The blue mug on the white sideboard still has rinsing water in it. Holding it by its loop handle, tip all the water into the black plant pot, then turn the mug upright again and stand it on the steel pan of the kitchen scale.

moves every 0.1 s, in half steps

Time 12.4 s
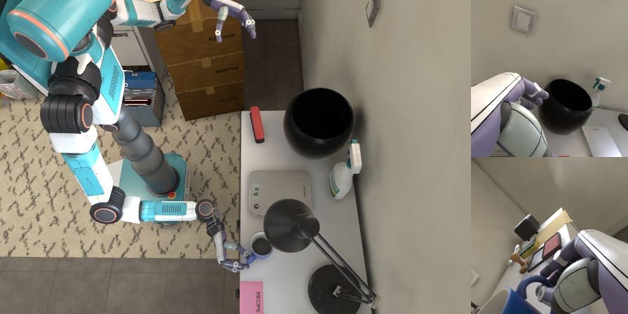C566 R497778280592514463463500407007t515537623i521560622m504558623r488555620l472559608e385756323 L493702447512555417402496483093t515510622i521397619m504395623r487394619l472399598e416739512

Ri500497499m500499499l500495499
Ri500495499m500500499
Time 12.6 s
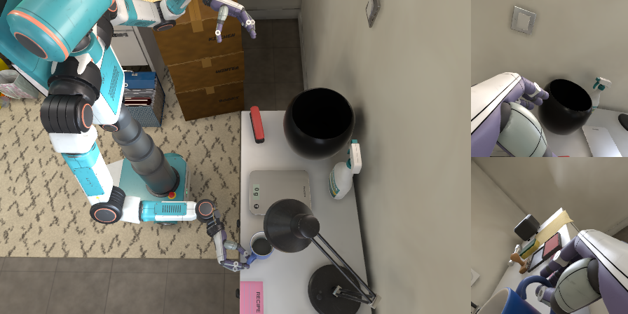C566 R497778280592514463463500407007t515536622i521559622m504556624r488553620l472556607e385756323 L493702447512555417402496483093t515510622i521397619m504395623r487394619l472399598e416739512

Rt500501500i500497499l500499500
Rt500507498i500503500m500497499r500502500l500501500
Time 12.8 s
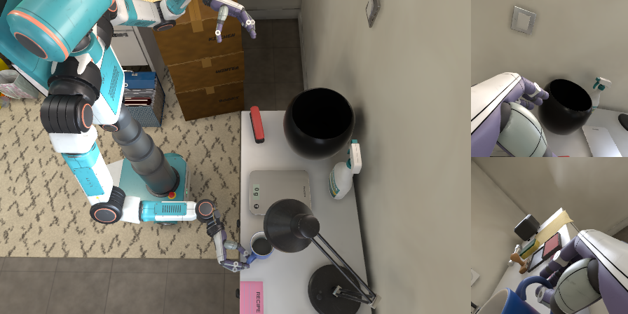C566 R497778280592514463463500407007t515535622i521558622m504557623r488552620l472554607e385756323 L493702447512555417402496483093t515510622i521397619m504395623r487394619l472399598e416739512

Rt502519492i499497499m500494498
Rt504529485i499489496m501491496
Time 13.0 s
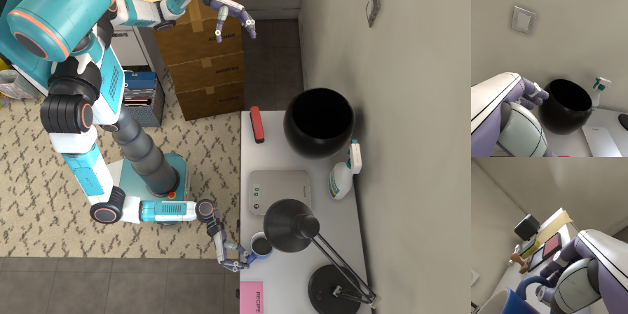C566 R497778280592514463463500407005t515537622i521559622m504556623r488553620l472555607e385756323 L493702447512555417402496483093t515510622i521397619m504395623r487394619l472399598e416739512

Rm501491496
Rt502519491i500491497
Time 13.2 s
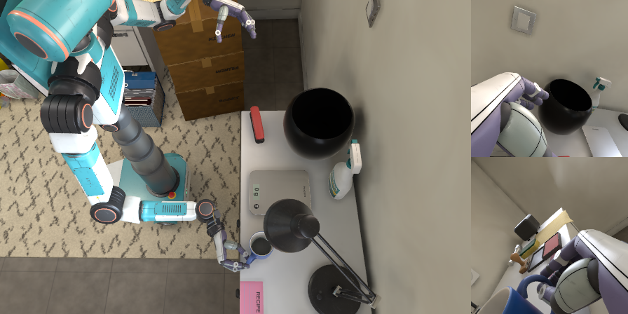C566 R497778280592514463463500407003t516539621i521559622m504557623r488554620l472556607e385756323 L493702447512555417402496483093t515510622i521397619m504395623r487394619l472399598e416739512

hold
hold
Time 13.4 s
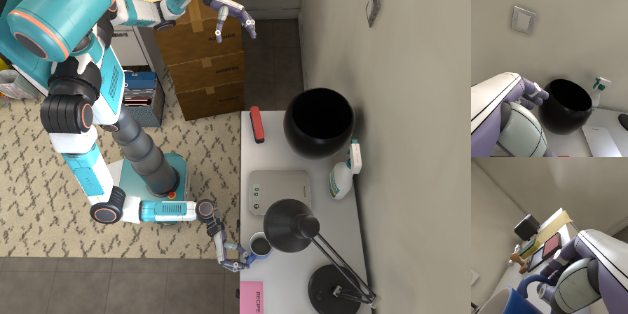C566 R497778280592514463463500407003t516539621i521559622m504556623r488554620l472556607e385756323 L493702447512555417402496483093t515510622i521397619m504395623r487394619l472399598e416739512

R498492499
R500482500
